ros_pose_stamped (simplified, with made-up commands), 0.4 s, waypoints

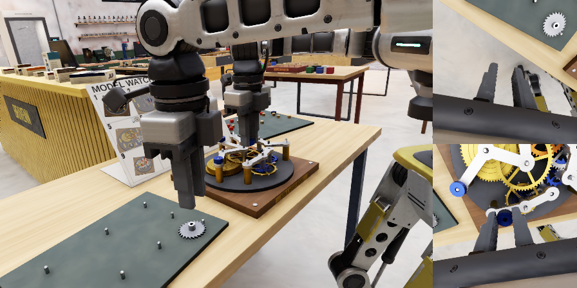R 436 -26 130, 0 0 -100, -71 -70 0, 21. L 548 265 167, 0 0 -100, -40 -92 0, 22. Base. Camera 506 600 363, 1 -93 -36, -100 1 -7
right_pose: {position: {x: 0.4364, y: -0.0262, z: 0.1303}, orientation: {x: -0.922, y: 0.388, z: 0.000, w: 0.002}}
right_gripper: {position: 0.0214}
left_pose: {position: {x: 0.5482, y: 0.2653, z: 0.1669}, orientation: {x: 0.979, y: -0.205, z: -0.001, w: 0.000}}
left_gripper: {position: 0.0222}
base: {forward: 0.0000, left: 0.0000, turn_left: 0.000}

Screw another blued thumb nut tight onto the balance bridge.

right_pose: {position: {x: 0.4462, y: 0.0023, z: 0.1173}, orientation: {x: -0.952, y: 0.308, z: 0.000, w: 0.000}}
right_gripper: {position: 0.0004}
left_pose: {position: {x: 0.5482, y: 0.2654, z: 0.1668}, orientation: {x: 0.979, y: -0.205, z: -0.001, w: 0.000}}
